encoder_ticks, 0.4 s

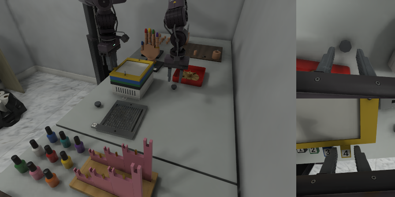R joints 93 37 -116 112 -66 -7 129, 400 -138 125, 0 1 -100, 57 -82 -1, 32. L joints 86 7 -126 55 -56 16 94, 583 103 57, 0 0 -100, -77 -64 0, 42. Torso joints 821. Base. Camera 1098 -413 495, -65 45 -61, 57 82 0
3106,2469,727,3326,1299,1968,3510,32,3021,2128,612,2668,1410,2232,3117,42,821,0,0,2048

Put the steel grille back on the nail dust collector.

3150,2488,729,3331,1281,2008,3492,32,3021,2127,612,2667,1410,2233,3117,42,821,0,0,2048
